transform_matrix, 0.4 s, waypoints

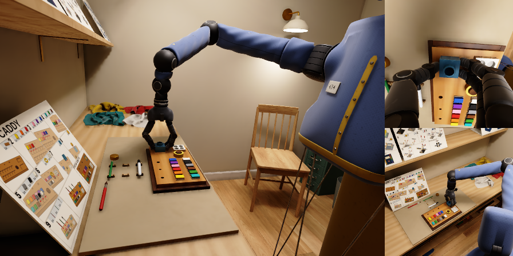R 738 -280 863, 0 0 -100, -99 -14 0, 38, tips 0 -29 176, 15 31 177, -15 31 178. Base. Camera 740 645 1237, -15 -94 -30, -99 13 8
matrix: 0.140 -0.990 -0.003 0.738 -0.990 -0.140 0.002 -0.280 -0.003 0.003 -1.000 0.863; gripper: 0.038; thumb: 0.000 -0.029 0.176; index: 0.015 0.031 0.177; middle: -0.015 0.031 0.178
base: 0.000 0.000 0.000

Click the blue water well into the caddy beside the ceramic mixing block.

matrix: 0.141 -0.990 -0.005 0.738 -0.990 -0.141 0.010 -0.280 -0.010 0.003 -1.000 0.863; gripper: 0.047; thumb: 0.000 -0.035 0.176; index: 0.015 0.035 0.178; middle: -0.015 0.035 0.178
